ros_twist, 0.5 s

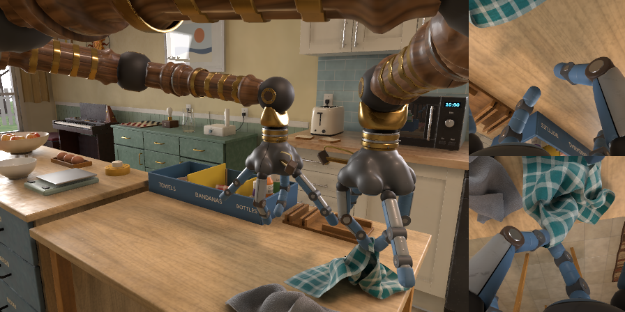R 541 -521 138, 0 0 -100, 58 -81 0, 0, tips 0 -5 176, 146 0 158, 0 14 178, -146 0 158. L 592 -279 117, -1 0 -100, -100 -8 1, 34, tips 0 27 179, 146 0 158, 0 -27 179, -144 0 159. Base. Camera -70 -678 437, 77 60 -23, 61 -79 0

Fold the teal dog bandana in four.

right_twist: {linear: {x: 0.000, y: 0.000, z: 0.000}, angular: {x: 0.00, y: 0.00, z: 0.00}}
right_gripper: {position: 0.000}
right_thumb: {thumb_x: 0.000, thumb_y: 0.000, thumb_z: 0.000}
right_index: {index_x: 0.000, index_y: 0.000, index_z: 0.000}
right_middle: {middle_x: 0.000, middle_y: 0.000, middle_z: 0.000}
right_ring: {ring_x: 0.000, ring_y: 0.000, ring_z: 0.000}
left_twist: {linear: {x: -0.001, y: -0.054, z: -0.032}, angular: {x: 0.00, y: 0.00, z: 0.06}}
left_gripper: {position: 0.035}
left_thumb: {thumb_x: 0.000, thumb_y: 0.000, thumb_z: 0.000}
left_index: {index_x: 0.000, index_y: 0.000, index_z: 0.000}
left_middle: {middle_x: 0.000, middle_y: 0.000, middle_z: 0.000}
left_ring: {ring_x: 0.000, ring_y: 0.000, ring_z: 0.000}
cmd_vel: {linear: {x: 0.000, y: 0.000}, angular: {z: 0.000}}
